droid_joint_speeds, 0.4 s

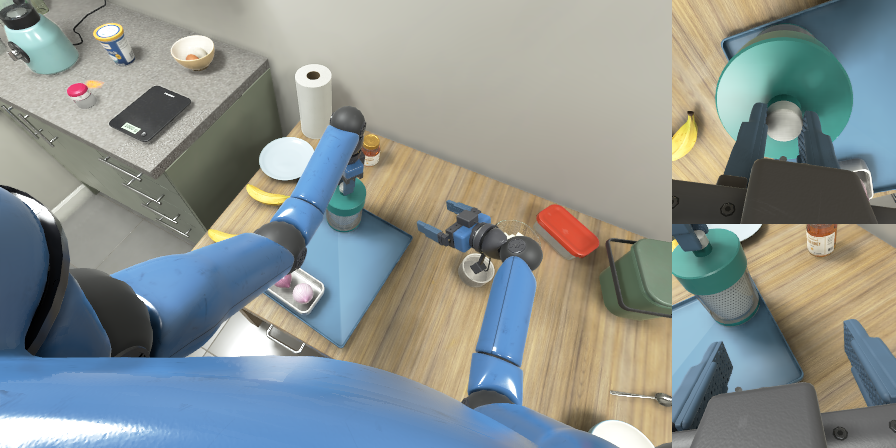R joints 8 4 93 54 -68 -68, 573 -119 202, 54 68 -49, 78 -62 0, 94. L joints -9 33 66 0 -99 -39, 621 135 182, 0 0 -100, -74 -67 -1, 28. Torso joints 768. Base. Camera 89 17 917, 48 13 -87, 26 -97 0

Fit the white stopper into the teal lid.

[0.00, -0.01, 0.02, 0.00, 0.00, 0.00, 0.00, 0.00, -0.02, 0.11, 0.00, -0.08, 0.00, 1.00, 0.000, 0.000, 0.000, 0.000]
